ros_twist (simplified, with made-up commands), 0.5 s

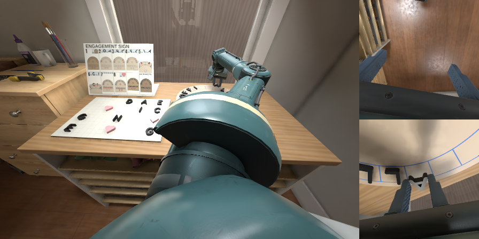R 56 -885 863, -8 -43 -90, 99 -17 -1, 31. L 378 175 1136, 0 0 -100, 0 100 0, 110. Base. Head -72 40. Camera 56 -81 1197, 24 -73 -64, -95 -31 0

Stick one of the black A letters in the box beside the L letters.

right_twist: {linear: {x: 0.001, y: -0.002, z: -0.034}, angular: {x: 0.04, y: -0.01, z: 0.02}}
right_gripper: {position: 0.001}
left_twist: {linear: {x: 0.000, y: 0.000, z: 0.000}, angular: {x: 0.00, y: 0.00, z: 0.00}}
left_gripper: {position: 0.110}
cmd_vel: {linear: {x: 0.000, y: 0.000}, angular: {z: 0.000}}
head: {pan: 0.00, tilt: 0.00}
